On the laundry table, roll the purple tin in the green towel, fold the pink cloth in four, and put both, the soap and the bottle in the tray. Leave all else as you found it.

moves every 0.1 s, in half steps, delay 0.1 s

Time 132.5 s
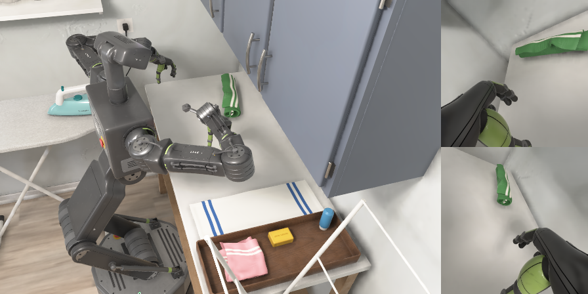C543 R504766553500600500547500588094t515493624i524602625m507602626r490540566l478539560e519710458 L444765657500600500431500427071t515496624i523411626m507410625r490460566l479461559e350723647

B501495456
R502500496 B501494446
B500493437
B501492430
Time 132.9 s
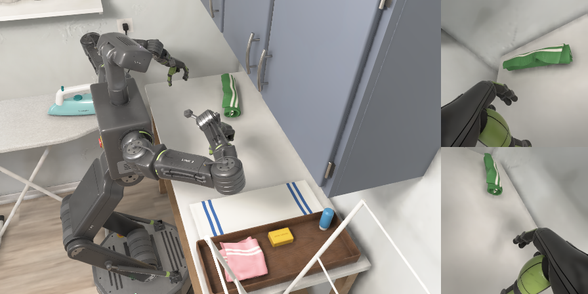C543 R507766539500600500558500581094t515493624i524602625m507602626r490540566l478539560e510710444 L461765650500600500423500437071t515496624i523411626m507410625r490460566l479461559e367723653

B501491427
B501491426
B500491426
B501492430
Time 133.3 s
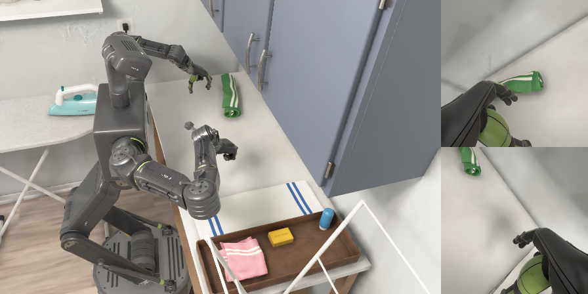C543 R509767515500600500575500567094t515493624i524602625m507602626r490540566l478539560e491710421 L488765633500600500411500455071t515496624i523411626m507410625r490460566l479461559e397723656

B501493436
B501494444
B500495454
B500496466
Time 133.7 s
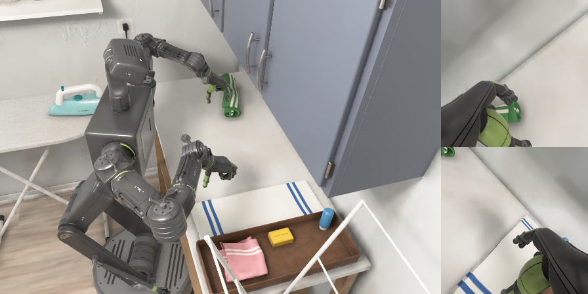C543 R506767494500600500586500551094t515493624i524602625m507602626r490540566l478539560e470710405 L509765614500600501404500474071t515496624i523411626m507410625r490460566l479461559e424723654

B500497479
B501499490
B502497489
B506492476
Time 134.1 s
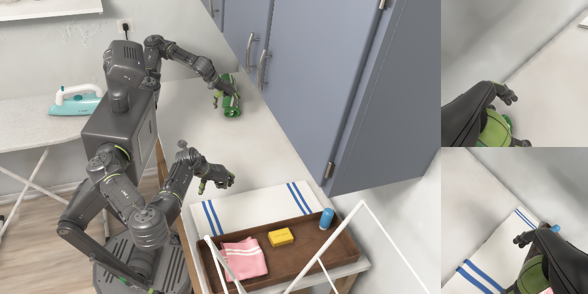C543 R503766486500600500590500544094t515493624i524602625m507602626r490540566l478539560e461710400 L515765605500600501402500481071t515496624i523411626m507410625r490460566l479461559e434723652

B510486459
B513481445
B514478437
R501500494 B514477436
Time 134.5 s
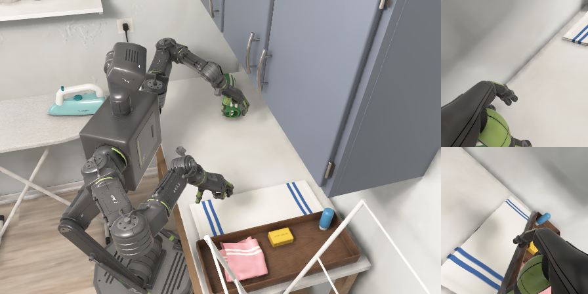C543 R501766471500600500594500534094t515493624i524602625m507602626r490540566l478539560e449710390 L527765588500600500400500492071t515496624i523411626m507410625r490460566l479461559e451723643

B513479440
B511483449
B508488463
B505493479
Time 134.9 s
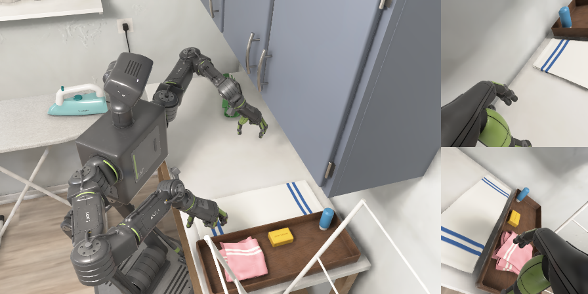C543 R495767445500600501599500516094t515493624i524602625m507602626r490540566l478539560e430710376 L541765556500600501401500510071t515496624i523411626m507410625r490460566l479461559e477723625

hold
hold
hold
hold
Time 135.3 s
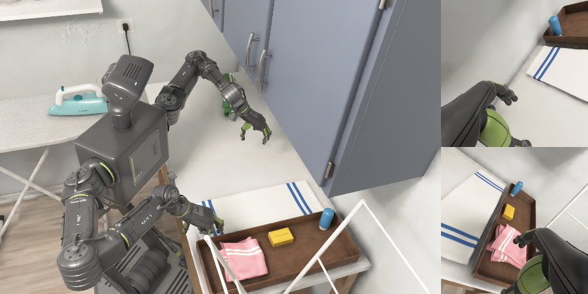C543 R493766441500600500599500513094t515493624i524602625m507602626r490540566l478539560e425710374 L543765550500600501401500514071t515496624i523411626m507410625r490460566l479461559e481723621

hold
hold
L492502527500498500500t500512500i500488500m500488500
L488506564t500516498i500486499m500484500
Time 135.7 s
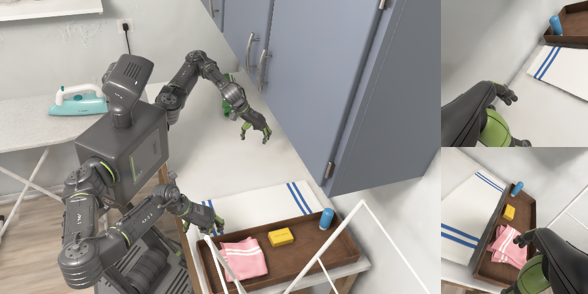C543 R494766441500600500599500513094t515493624i524602625m507602626r490540566l478539560e425710374 L543765550500600500401500514071t515496624i523411626m507410625r490460566l479461559e482723621

L483508595500496500500t500514498i500489499
L478510613498494499500i500494499e376484510
L478514620498494499500i500496499e378490502
L480514621500494500500e394494495
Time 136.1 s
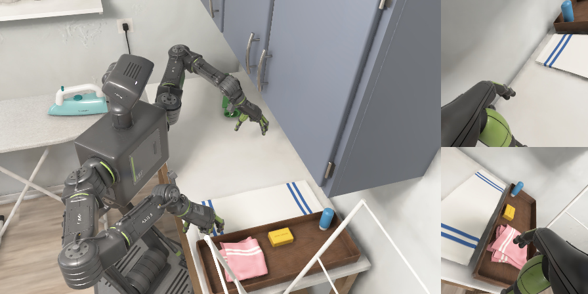C543 R493766441500600500599500513094t515493624i524602625m507602626r490540566l478539560e425710374 L540767570500600500401500511096t515512623i524396625m507395625r490460566l479461559e459719624

L480512621500494500500e411496488
L482512622500496500500e430502487
L482514622500496500500e445508488
L482514622500494500500e457514491
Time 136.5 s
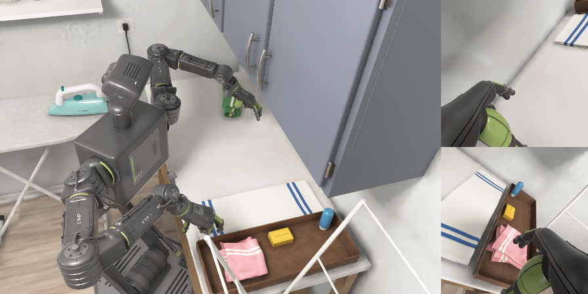C543 R493766441500600500599500513094t515493624i524602625m507602626r490540566l478539560e425710374 L536771597500600500400500507096t515513623i523394624m507394625r490460566l479461559e439718622

L482514622502494501500e472518494
L482512622503494499500e486522497
L482514622e496526500
L482514622500496500500e505526503
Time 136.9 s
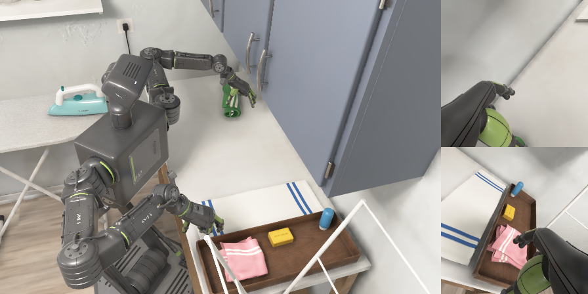C543 R493766441500600500599500513094t515493624i524602625m507602626r490540566l478539560e425710374 L532774625500600500400500502096t515513623i523394624m507394625r490460566l479461559e432722621

L482512622502494501500e514530508
L482512622503494499500e525526509
Re501504498 L484512619503494499500e535524510
L483510611502494501500
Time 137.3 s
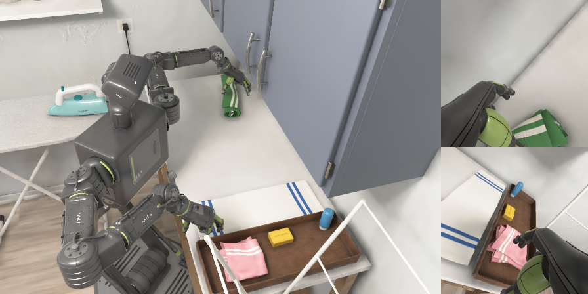C543 R493766441500600500599500513094t515493624i524602625m507602626r490540566l478539560e425710374 L527778652500600499400500498096t515513623i523394624m507394625r490460566l479461559e435729622

L487506586
L492506557502498501500
L496500528
hold
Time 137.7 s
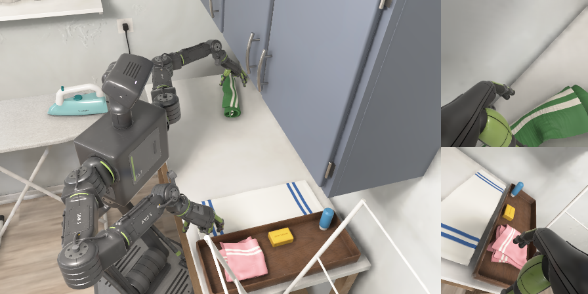C543 R493766441500600500599500513094t515493624i524602625m507602626r490540566l478539560e425710374 L524780672500600499400500495096t515513623i523394624m507394625r490460566l479461559e444732624

hold
hold
hold
hold
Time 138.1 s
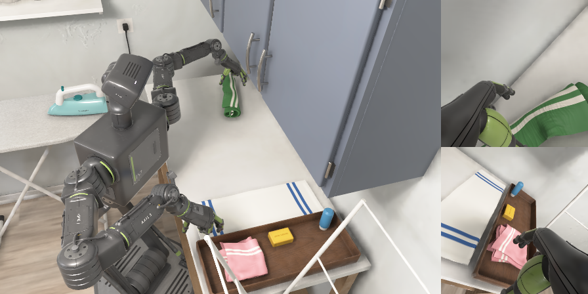C543 R493766441500600500599500513094t515493624i524602625m507602626r490540566l478539560e425710374 L524780673500600500400500495096t515513623i523394624m507394625r490460566l479461559e445732624

hold
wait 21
L498502499t500497501i500502501m500502500
L494526503501498498500t500490501i500509501m500506500
L487552507501496498500t500491501i500508501
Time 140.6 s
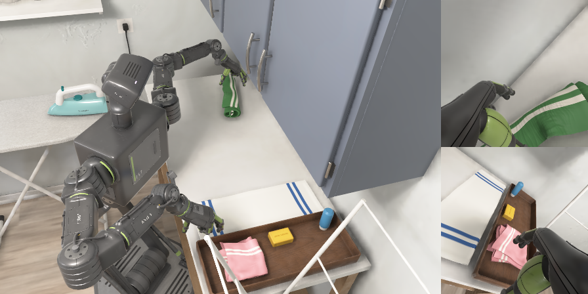C543 R493766441500600500599500513094t515493624i524602625m507602626r490540566l478539560e425710374 L524781673500600500400500495096t515511623i523395624m507395625r490460566l479461559e445732624

L487566507i500506500m500506500
L494566503500498500500t500495500i500505500m500506500
L498556499t500494500i500505500m500506500
L499544497t500494500i500506500m500506500
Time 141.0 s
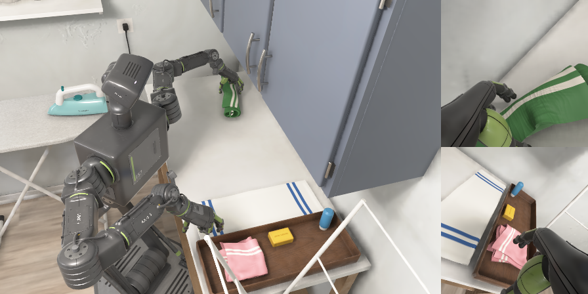C543 R493766441500600500599500513094t515493624i524602625m507602626r490540566l478539560e425710374 L522796675500600500400500492083t515502624i523405625m507403625r490460566l479461559e444739623

L499522497t500494500i500505500m500506500
Lt500494500i500505500m500505500
Lt500494500i500506500m500505500
Lt500495500i500505500m500505500
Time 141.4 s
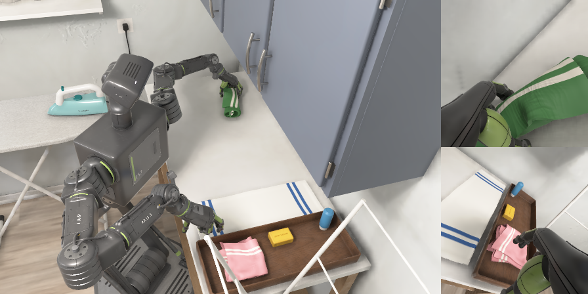C543 R493766441500600500599500513094t515493624i524602625m507602626r490540566l478539560e425710374 L522800675501600500400501492068t515494624i523411625m506410625r490460566l479461559e445743623

L501500498t500495500i500505500m500505500
Lt500495500i500505500m500505500
Lt500495500i500505500m500505500
Lt500496500i500505500m500505500
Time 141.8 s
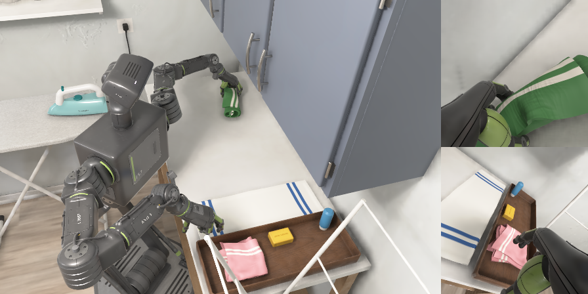C543 R493766441500600500599500513094t515493624i524602625m507602626r490540566l478539560e425710374 L522800675501600500400501492057t515488624i523417625m506416625r490460566l479461559e445743623

Lt500496500i500505500m500505500
Lt500496500i500505500m500505500
Li500505500m500505500
Lt500496500i500505500m500505500
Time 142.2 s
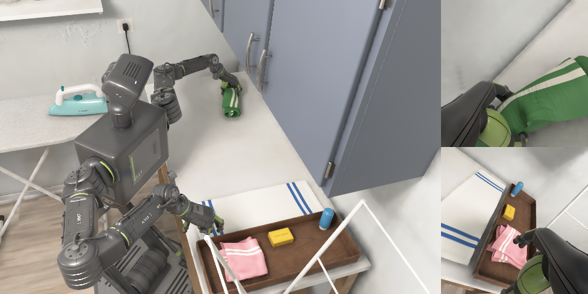C543 R493766441500600500599500513094t515493624i524602625m507602626r490540566l478539560e425710374 L522800675501600501400501492049t515484624i524421625m506420625r490460565l479461559e445743623

Li500505500m500505500
Lt500496500i500505500m500505500
Li500506500m500506500
Lt500501500
Li500507499m500501499
Lt501494499i499504499m500504498
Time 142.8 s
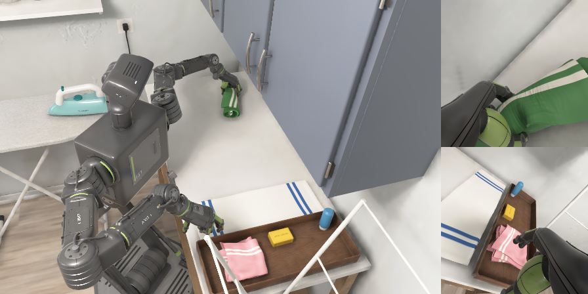C543 R493766441500600500599500513094t515493624i524602625m507602626r490540566l478539560e425710374 L522800675501600501400501492046t514484624i524424626m507423626r490460565l479461559e445743623

Lt502483497i499508498m499509497r500499498l500500498
Lt502473494i498513497m499513496r500500497
Lt503473493i499514497m499514496r500500497l501500497
Lt503474494r500500497
Lm500513497r500500497l501499498
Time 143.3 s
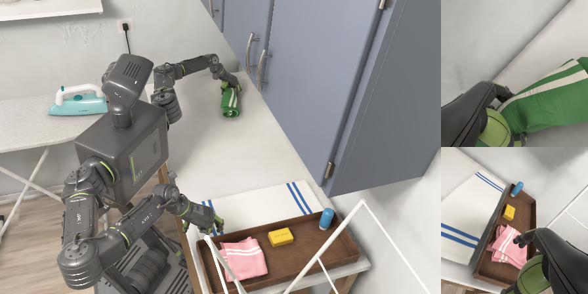C543 R493766441500600500599500513094t515493624i524602625m507602626r490540566l478539560e425710374 L522800675500600500400501493042t514482624i524425625m506424625r490460563l479461557e445743623

Lt503474494l500500498
Lr500499497l500500498
Lt502473493i498514497m499514496l500500498
Lr500499497l500499498
Ll500499498
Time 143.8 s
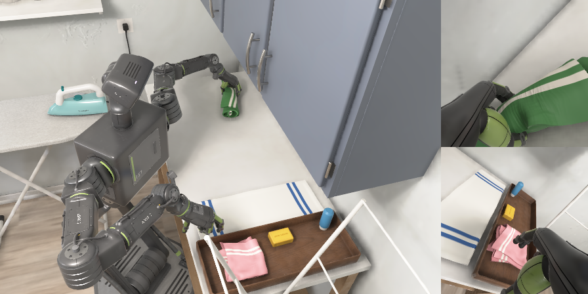C543 R493766441500600500599500513094t515493624i524602625m507602626r490540566l478539560e425710374 L522800675500600500400500493042t515481624i524425625m506424625r490459559l479460554e445743623

L498478495r500499498
L499446488500502500500l500499499
L506422460500508500500t503473493r500499499l500499499
L512414423500514500500r500499499
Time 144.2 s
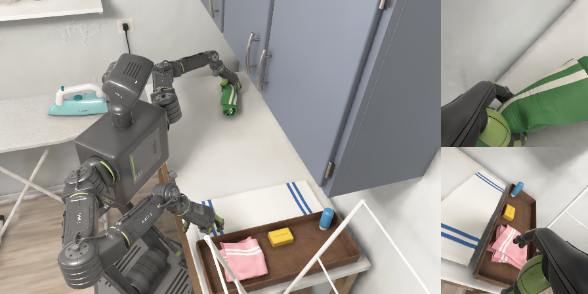C543 R493766441500600500599500513094t515493624i524602625m507602626r490540566l478539560e425710374 L522794673500600500400500494042t514482624i523425625m506425625r490458557l478459552e443740623

L520428395500520500500l500499499
L525450382500524500500
L531474376498526499500
L535492376498528499500
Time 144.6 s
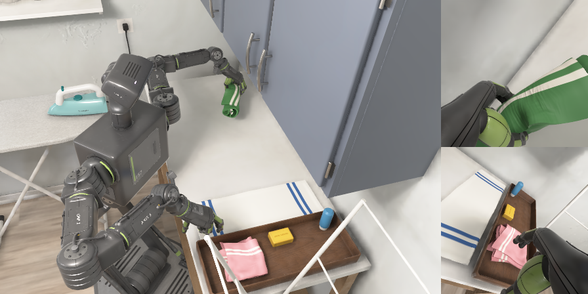C543 R493766441500600500599500513094t515493624i524602625m507602626r490540566l478539560e425710374 L527781650500600501400500509042t515482624i523425625m506425625r490457556l478458551e436733622

L540506376497530501500
L540516376497530501500
L539524378500530500500
L538526379500530500500
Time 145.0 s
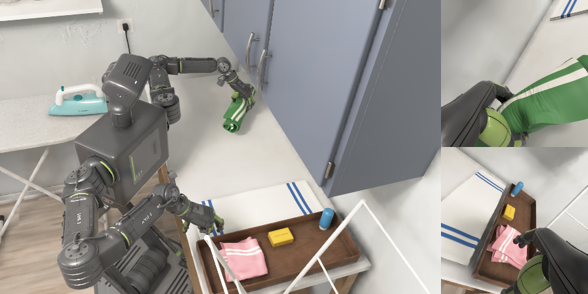C543 R493766441500600500599500513094t515493624i524602625m507602626r490540566l478539560e425710374 L535784624500600500405500531042t516482624i523425625m506425625r490457556l478458551e438732623

L536526379498530499500
L532522378498530499500
L528514377498530499500
L526508376500530500500
